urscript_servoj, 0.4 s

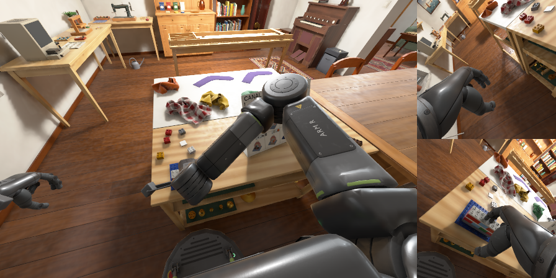R joints 96 13 -113 130 -133 91 -56, 329 0 94, 0 0 -100, 100 0 0, 73, tips 15 1 124, 23 90 126, 6 88 122, -10 41 66, -22 39 60. L joints 65 103 -77 124 71 -40 26, 357 430 133, 0 0 -100, -100 9 0, 42, tips 15 -18 124, 24 -75 125, 7 -75 126, -10 -41 66, -21 -39 60. Torso joints 279. Base. Head -13 46. Camera 89 -16 587, 64 -16 -75, -23 -97 1
servoj([1.6820, 0.2183, -1.9639, 2.2694, -2.3271, 1.5840, -0.9764]) # right
rq_move(62) # right
set_thumb([0.015, 0.001, 0.124]) # right
set_index([0.023, 0.090, 0.126]) # right
set_middle([0.006, 0.088, 0.122]) # right
set_ring([-0.010, 0.041, 0.066]) # right
set_little([-0.022, 0.039, 0.060]) # right
servoj([1.1416, 1.7906, -1.3446, 2.1645, 1.2440, -0.7064, 0.4520]) # left
rq_move(143) # left
set_thumb([0.015, -0.018, 0.124]) # left
set_index([0.024, -0.075, 0.125]) # left
set_middle([0.007, -0.075, 0.126]) # left
set_ring([-0.010, -0.041, 0.066]) # left
set_little([-0.021, -0.039, 0.060]) # left
set_torso([0.279])
set_base([0.000, 0.000, 0.0000])
set_head([-0.2344, 0.8030])

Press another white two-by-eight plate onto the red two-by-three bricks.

servoj([1.6501, 0.2351, -1.9815, 2.2306, -2.3124, 1.5214, -1.0088]) # right
rq_move(42) # right
set_index([0.024, 0.094, 0.125]) # right
set_middle([0.007, 0.098, 0.127]) # right
set_little([-0.021, 0.039, 0.060]) # right
servoj([1.1431, 1.7820, -1.3393, 2.1562, 1.2503, -0.7146, 0.4476]) # left
set_little([-0.021, -0.039, 0.059]) # left
set_torso([0.278])
